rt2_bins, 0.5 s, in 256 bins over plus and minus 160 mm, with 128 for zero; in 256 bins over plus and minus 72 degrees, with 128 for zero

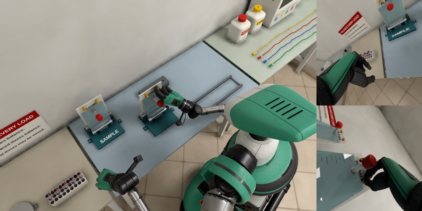R 566 15 215, 98 -19 -2, 14 69 71, 4, tips 15 36 124, 23 52 125, 6 58 125, -10 42 56, -22 42 51. L 409 486 197, -1 8 -100, -98 -21 0, 10, tips 15 -29 125, 15 -65 125, 7 -43 74, -10 -41 66, -22 -39 60. Base. Camera 78 532 1201, 36 -38 -85, -76 -65 -3

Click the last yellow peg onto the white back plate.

0 108 129 130 128 128 128 241 127 120 130 128 131 129 129 132 129 128 128 128 128 128 128 128 128 128 128 128 128 229 128 128 128 128 128 128 128 128 128 128 128 128 128 128 128 128 128 128
